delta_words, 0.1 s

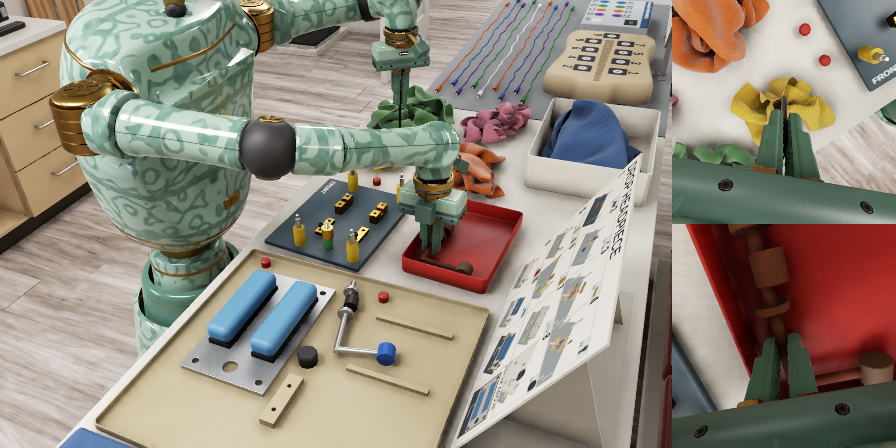R 137 713 938, 0 100 -1, 87 -1 -49, 9. L 105 557 1257, -1 100 0, -99 -1 -16, 4. Base. Camera 737, -3 57 82, 100 6 0

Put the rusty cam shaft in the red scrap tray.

R down 1 tipaway 0 open 21 L right 0 close 4 B500500500
